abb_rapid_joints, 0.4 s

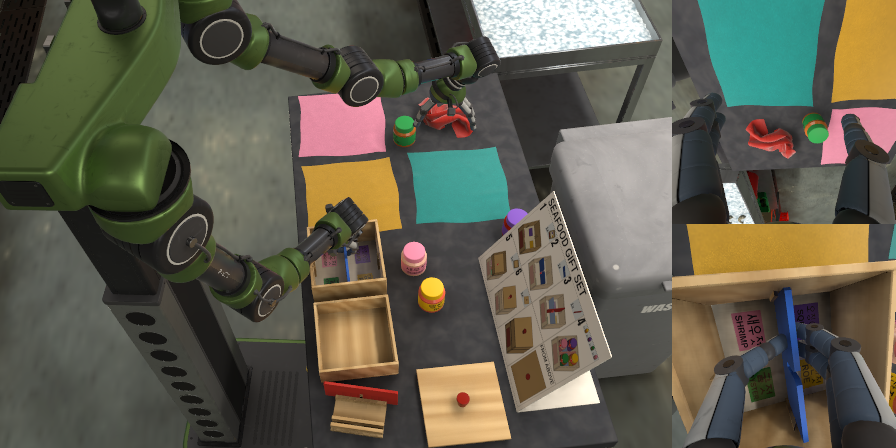R joints -59 12 61 30 -81 38, 278 210 63, 18 31 -93, 97 11 22, 0, tips 0 -3 142, 12 13 147, -12 13 147. L joints 29 41 40 -20 -116 -33, 540 520 211, 0 0 -100, -100 0 0, 126, tips 0 75 145, 12 -74 147, -12 -74 147. Torso joints 843. Base. Camera 429 -766 1566, -9 57 -81, 100 7 -7
T_ROB_R: MoveAbsJ [-58.7,12.0,60.7,30.4,-81.2,37.5], vmax, fine, tool0;
T_ROB_R: g_MoveTo 0.0;
T_ROB_R: Set_thumb [0.0,-2.9,142.0];
T_ROB_R: Set_index [11.5,13.3,147.1];
T_ROB_R: Set_middle [-11.5,12.8,147.1];
T_ROB_L: MoveAbsJ [29.3,41.0,40.1,-20.5,-115.7,-32.5], vmax, fine, tool0;
T_ROB_L: g_MoveTo 126.1;
T_ROB_L: Set_thumb [0.0,75.2,145.4];
T_ROB_L: Set_index [11.5,-74.1,146.5];
T_ROB_L: Set_middle [-11.5,-74.1,146.5];
Set_torso [842.7];
Set_base [0.0,0.0,0.0];

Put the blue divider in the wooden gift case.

T_ROB_R: MoveAbsJ [-58.7,12.5,59.0,30.5,-80.1,37.0], vmax, fine, tool0;
T_ROB_R: g_MoveTo 0.2;
T_ROB_R: Set_thumb [0.0,3.0,139.1];
T_ROB_R: Set_index [11.5,7.0,144.6];
T_ROB_R: Set_middle [-11.5,5.9,144.6];
T_ROB_L: MoveAbsJ [29.4,41.2,39.6,-20.5,-115.6,-32.5], vmax, fine, tool0;
Set_base [0.0,0.3,0.0];
